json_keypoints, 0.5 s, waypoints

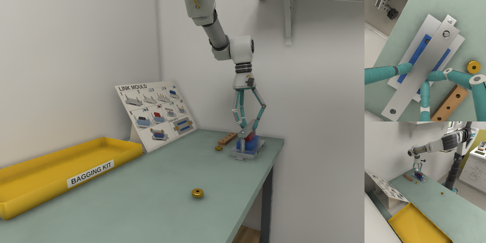R -96 -598 96, -3 7 -100, 31 -95 -7, 19, tips 0 -29 199, 4 7 197, -10 6 196. Base. Camera 626 -147 309, -64 -73 -22, -75 66 -4
{"arm": {"points": [-92.4, -606.5, 215.4, -101.7, -579.9, 97.2, -89.5, -617.1, 94.3], "thumb": [0.0, -28.7, 198.9], "index": [3.5, 6.6, 196.5], "middle": [-10.4, 5.7, 195.8]}, "base": [0.0, 0.0, 0.000]}

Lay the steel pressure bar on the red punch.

{"arm": {"points": [-92.7, -607.7, 216.6, -99.2, -587.9, 97.7, -91.5, -611.4, 96.0], "thumb": [0.0, -3.5, 191.6], "index": [4.3, -11.2, 193.4], "middle": [-10.7, -6.9, 194.3]}, "base": [0.0, -0.2, 0.000]}
